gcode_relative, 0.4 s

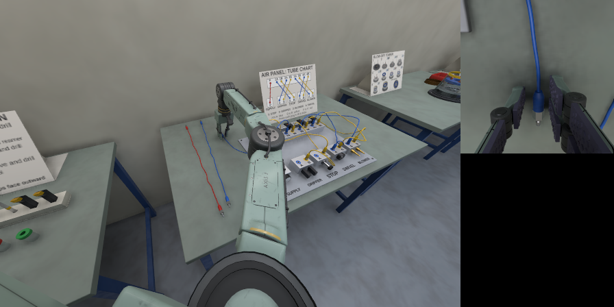R 880 268 840, 2 9 -100, -67 74 5, 27. Base. Camera 234 24 1354, 69 22 -69, 30 -95 0

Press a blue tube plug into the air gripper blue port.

G91 G1 X-0.4 Y-0.8 Z-1.2 A-0.2 B0.3 C0.0 S0.0
